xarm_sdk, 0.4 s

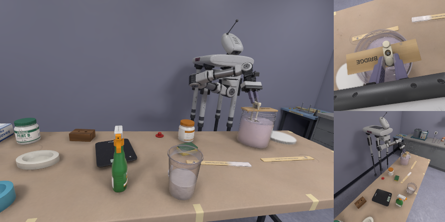R 692 -79 259, 58 1 -82, 2 -100 0, 20. Base. Camera 1499 -727 421, -95 15 -28, 14 99 6
arm.set_servo_cartesian([692.3, -78.8, 258.6, 180.0, -35.4, 1.2])
arm.set_gripper_position(154)
base.move(0.0, 0.0, 0.0)

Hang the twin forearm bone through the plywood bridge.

arm.set_servo_cartesian([692.4, -78.9, 240.4, 179.9, -35.3, 1.2])
arm.set_gripper_position(2)
base.move(0.1, -0.2, 0.0)
